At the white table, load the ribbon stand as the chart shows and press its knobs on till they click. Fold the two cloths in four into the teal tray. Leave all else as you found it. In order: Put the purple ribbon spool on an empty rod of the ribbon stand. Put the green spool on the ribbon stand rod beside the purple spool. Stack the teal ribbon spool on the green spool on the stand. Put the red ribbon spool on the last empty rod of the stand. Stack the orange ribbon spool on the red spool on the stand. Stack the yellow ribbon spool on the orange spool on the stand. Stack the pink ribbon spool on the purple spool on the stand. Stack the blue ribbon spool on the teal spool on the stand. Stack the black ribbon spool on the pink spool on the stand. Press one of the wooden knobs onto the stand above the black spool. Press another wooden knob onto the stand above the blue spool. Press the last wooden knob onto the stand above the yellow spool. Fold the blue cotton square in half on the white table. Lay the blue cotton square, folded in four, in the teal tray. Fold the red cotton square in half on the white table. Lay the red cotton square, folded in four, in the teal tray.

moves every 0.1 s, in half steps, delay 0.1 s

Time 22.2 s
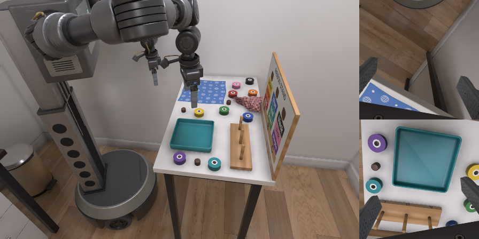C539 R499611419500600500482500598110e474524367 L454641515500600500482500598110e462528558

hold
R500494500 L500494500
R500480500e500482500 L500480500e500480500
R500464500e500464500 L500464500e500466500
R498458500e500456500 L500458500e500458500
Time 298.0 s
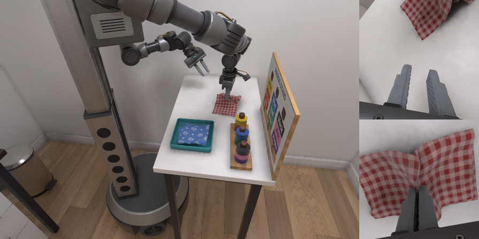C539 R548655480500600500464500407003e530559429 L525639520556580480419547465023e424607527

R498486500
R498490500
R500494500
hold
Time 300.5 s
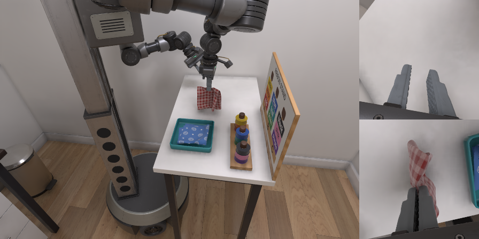C539 R521633468500600501475501403003e542538417 L525639520556580480419547465023e424607527

R455506474502494500500
R457510470
R464514465504496500500
R473518460504498499500
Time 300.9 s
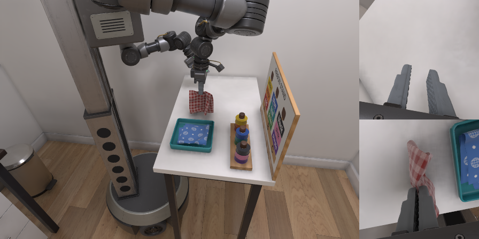C539 R512635462500600502479502402003e542541414 L525639520556580480419547465023e424607527

R481520457504500499500
R489520462504500500500
R492516467504500500500e492524449
R493512475504500499500
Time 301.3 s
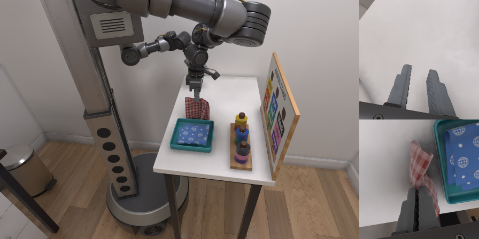C539 R507639454501600505480505402003e541545406 L525639520556580480419547465023e424607527

R496508481
hold
R500502498
hold
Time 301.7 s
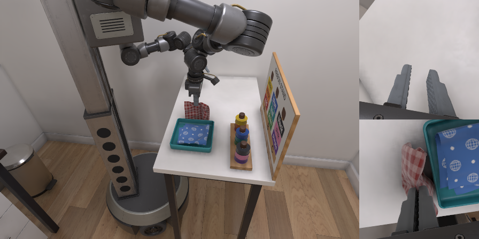C539 R506641450501600507480507402003e539548400 L525639519556580480419547465023e423607527

hold
hold
hold
R499500496502500500500
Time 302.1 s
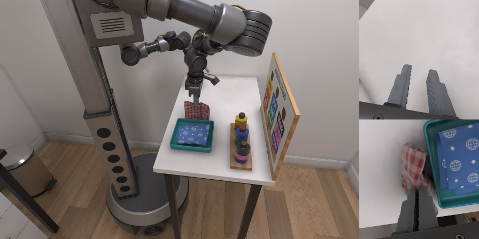C539 R506641450501600507480507402003e539548400 L525639520556580480419547465023e423607527

R497502490504500500500
R496504481504500499500
R495506475506500499500
R494508471508498499500
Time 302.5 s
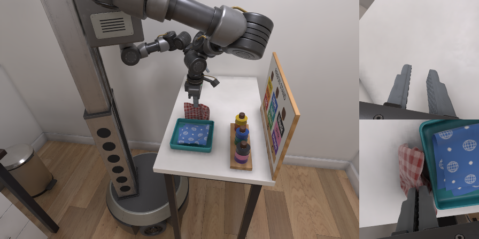C539 R506641448502600509480509403003e539549396 L525639520556580480419547465023e423607527

R492510465510498497500
R493510463510500497500
R493510463510500499500
R494510465510500499500
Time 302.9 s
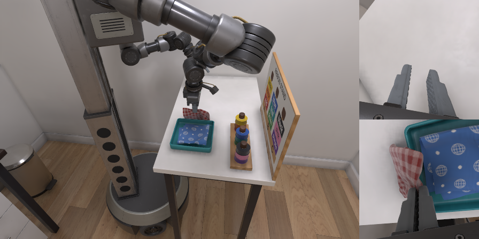C539 R504643440503599516480516403003e535552382 L525639520556580480419547465023e423607527

R492510465510500497500
R492512465512500498500
R492514465514500498500
R494516467515500496500
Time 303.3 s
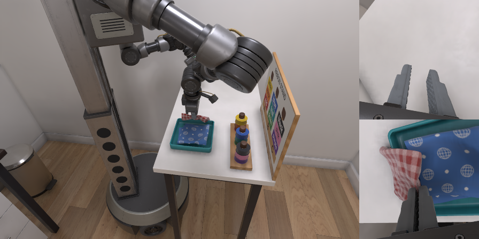C539 R503646433504597523481524405003e528554365 L525639520556580480419547465023e423607527

R494516467517500496500
R494516467517500496500
R494516467517500496500
R494518471517500496500
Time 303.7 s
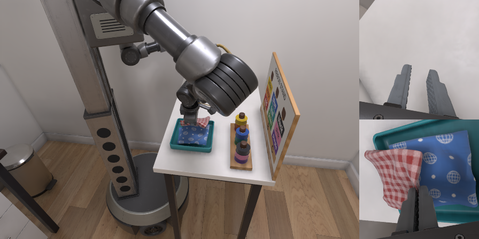C539 R501649426507594534482534408003e515556347 L525639520556580480419547465023e423607527

R495522473517500496500
R495524473519500496500e458498463
R495522473519500496500
R497520479517500496500
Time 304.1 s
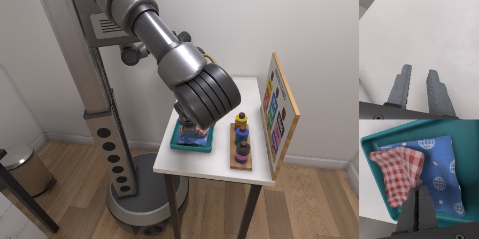C539 R500654420509589545483546413003e504555337 L525639520556580480419547465023e423607527

R496518483512500498500
R497514490510500499500
R499510494508500499500
R498504498
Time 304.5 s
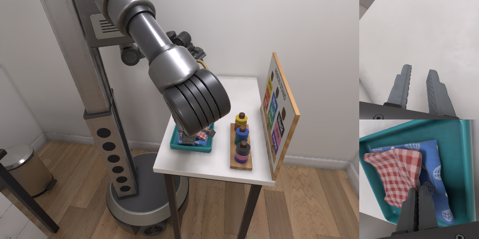C539 R500658416510584553483554417003e499556333 L525639520556580480419547465023e424607527

hold
R500500500
hold
R500500500500500500513
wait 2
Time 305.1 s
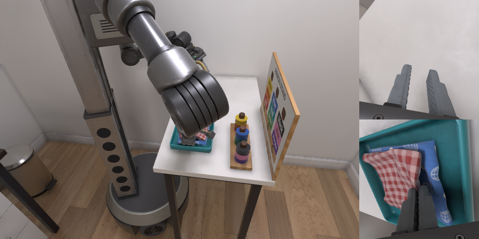C539 R500658416510584554484555418003e498556332 L525639520556580480419547465023e424607527

hold
hold
R499494496
R499488492
R498482486500500500503
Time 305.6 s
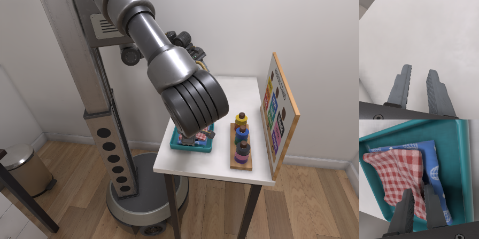C539 R499658416510584554483555418016e498556332 L525639520556580480419547465023e423607527

R496476481500500500508
R493468477498500500500
R489460472496500500511
R486452470494500501500
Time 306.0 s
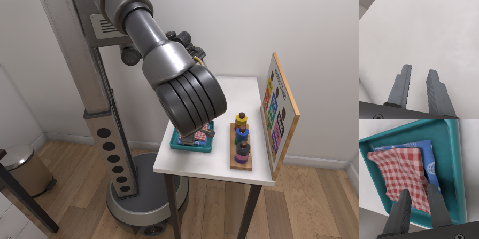C539 R499653412511584553483554418024e496551328 L525639520556580480419547465023e423607527

R484448466492500501512
R484444466492500501500
R480444465492500503510
R476450465492500503500
